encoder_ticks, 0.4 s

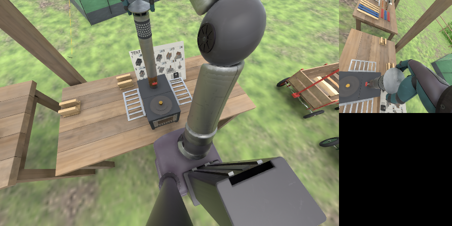R joints 15 17 21 50 17 97 -51, 507 69 607, -8 -13 -99, 49 86 -15, 66, tips 15 5 124, 24 88 125, 6 84 125, -10 43 56, -22 42 51. Torso joints 598. Base. Camera 1 134 802, 41 -14 -90, -32 -95 0
2216,2243,2288,2616,2247,3153,1471,66,15,5,124,24,88,125,6,84,125,-10,43,56,-22,42,51,598,0,0,2048

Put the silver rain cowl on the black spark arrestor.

2216,2242,2288,2617,2247,3153,1471,91,15,-12,123,23,106,124,6,104,125,-10,41,60,-21,40,55,598,0,0,2048
